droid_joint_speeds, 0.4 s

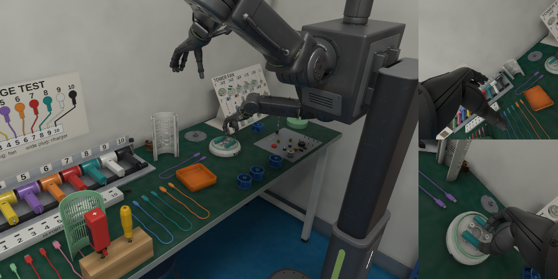R joints 19 13 -34 81 3 -58 32, 547 -106 892, -1 0 -100, 100 6 -1, 29, tips 12 18 104, 20 60 105, 5 59 105, -9 34 55, -18 32 50. L joints -5 123 15 138 83 -51 68, 415 255 1286, 0 0 -100, -100 0 0, 81, tips 13 10 103, 18 -89 104, 3 -90 105, -11 -90 102, -24 -88 86. Torso joints 914. Base. Camera -315 904 1582, 62 -62 -48, -70 -71 2

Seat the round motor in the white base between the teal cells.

[0.00, 0.00, 0.00, 0.00, 0.00, 0.00, 0.00, 0.56, 0.000, -0.025, 0.005, -0.005, 0.030, 0.005, -0.001, -0.026, -0.022, 0.000, 0.000, 0.000, 0.000, 0.000, 0.000, 0.00, 0.00, 0.00, 0.00, 0.00, 0.00, 0.00, 0.00, 0.000, 0.000, 0.000, 0.000, 0.000, 0.000, 0.000, 0.000, 0.000, 0.000, 0.000, 0.000, 0.000, 0.000, 0.000, 0.000, 0.000, 0.000, 0.000]
